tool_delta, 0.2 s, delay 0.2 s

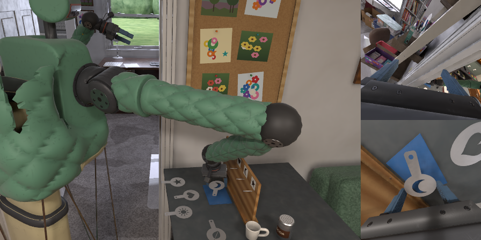R 203 792 1070, 22 94 26, -96 16 24, 77. L -262 174 1459, 90 42 13, 29 -37 -88, 110. Camera 1663, 1 40 92, 100 -3 0

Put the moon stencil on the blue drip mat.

R499499513491489522494 L500500500500500500500
